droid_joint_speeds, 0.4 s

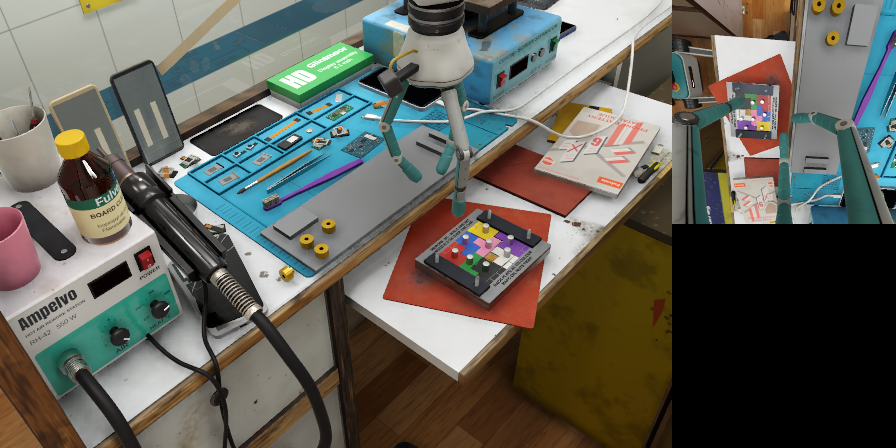R joints 136 26 -96 83 -73 96 -97, 651 -31 837, 1 -1 -100, 90 -44 1, 61, tips 0 -72 199, 17 9 199, -17 10 199. Torso joints 77. Base. Camera 236 498 1339, 57 -49 -65, -70 -71 -8

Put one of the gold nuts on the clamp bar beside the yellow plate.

[-0.02, -0.72, -0.12, -0.88, 0.12, -0.03, 0.94, 0.72, 0.000, 0.043, 0.000, 0.000, 0.000, 0.000, 0.000, 0.000, 0.000, -0.001, 0.000, 0.000, 0.000]
